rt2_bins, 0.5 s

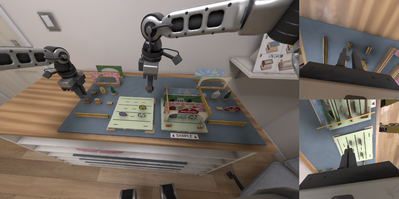R 456 -42 1032, 0 6 -100, -98 18 1, 2. L 543 309 933, 0 0 -100, 99 -16 0, 18. Base. Head -6 46. Camera 120 -8 1299, 69 -7 -72, -10 -100 0

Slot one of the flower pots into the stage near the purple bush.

0 134 209 90 128 128 128 255 128 128 128 128 128 128 214 128 128 128 128 128
